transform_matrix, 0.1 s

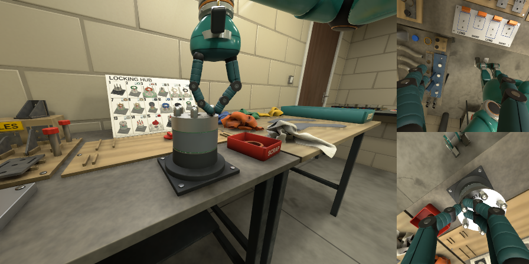R 365 -259 999, 0 -1 -100, 66 75 0, 1, tips 0 -10 145, 12 8 146, -12 8 146. L 339 403 1263, 0 0 -100, 0 -100 0, 126, tips 0 75 145, 12 -74 147, -12 -74 147. Base. Head -40 15. Camera 175 -60 1019, 74 -62 -26, -64 -77 0
right matrix: -0.754 0.657 0.001 0.365 0.657 0.754 -0.006 -0.259 -0.004 -0.004 -1.000 0.999; gripper: 0.001; thumb: 0.000 -0.010 0.145; index: 0.012 0.008 0.146; middle: -0.012 0.008 0.146
left matrix: 1.000 0.000 0.005 0.339 0.000 -1.000 0.000 0.403 0.005 0.000 -1.000 1.263; gripper: 0.126; thumb: 0.000 0.075 0.145; index: 0.012 -0.074 0.147; middle: -0.012 -0.074 0.147
base: 0.000 0.000 0.000
head: -0.698 0.262

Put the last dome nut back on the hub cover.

right matrix: -0.350 0.937 0.002 0.364 0.937 0.350 -0.003 -0.258 -0.004 0.001 -1.000 0.999; gripper: 0.000; thumb: 0.000 0.000 0.141; index: 0.012 0.000 0.143; middle: -0.012 0.001 0.143
left matrix: 1.000 0.000 0.004 0.339 0.000 -1.000 0.000 0.403 0.004 0.000 -1.000 1.263
